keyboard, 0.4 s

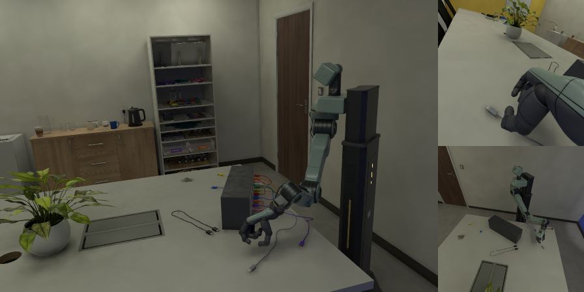R 104 742 1191, -16 93 -32, -89 0 45, 15, tips 22 32 129, 23 81 130, 8 52 90, -13 48 80. Base. Camera 1574, -1 26 97, 100 5 0

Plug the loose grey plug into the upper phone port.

> f29 w1 x1
